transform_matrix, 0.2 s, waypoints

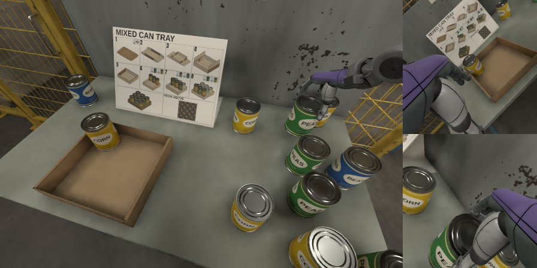R 453 -430 1006, 0 0 -100, 100 -2 0, 75, tips 14 2 126, 24 91 126, 7 92 125, -10 42 57. L 333 440 1158, 0 0 -100, -71 70 0, 96, tips 15 10 124, 24 -104 125, 6 -105 126, -10 -40 66. Base. Head -14 50. Camera 144 -19 1351, 62 -16 -77, -24 -97 0
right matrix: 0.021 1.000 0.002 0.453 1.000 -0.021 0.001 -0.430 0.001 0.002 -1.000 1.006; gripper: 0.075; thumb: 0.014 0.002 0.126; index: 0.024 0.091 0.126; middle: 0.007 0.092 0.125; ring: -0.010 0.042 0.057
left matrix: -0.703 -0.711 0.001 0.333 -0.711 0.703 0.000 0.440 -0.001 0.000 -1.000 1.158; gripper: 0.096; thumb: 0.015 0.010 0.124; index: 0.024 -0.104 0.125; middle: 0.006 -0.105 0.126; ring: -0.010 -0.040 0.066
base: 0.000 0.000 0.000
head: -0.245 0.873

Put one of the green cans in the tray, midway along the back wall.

right matrix: 0.021 1.000 -0.004 0.465 1.000 -0.021 -0.002 -0.355 -0.002 -0.004 -1.000 1.073; gripper: 0.059; thumb: 0.016 0.038 0.123; index: 0.022 0.070 0.125; middle: 0.006 0.072 0.122; ring: -0.010 0.042 0.056
left matrix: -0.712 -0.702 0.000 0.333 -0.702 0.712 0.002 0.441 -0.001 0.002 -1.000 1.158; index: 0.023 -0.104 0.125; middle: 0.006 -0.106 0.125; ring: -0.010 -0.040 0.065
head: -0.231 0.873
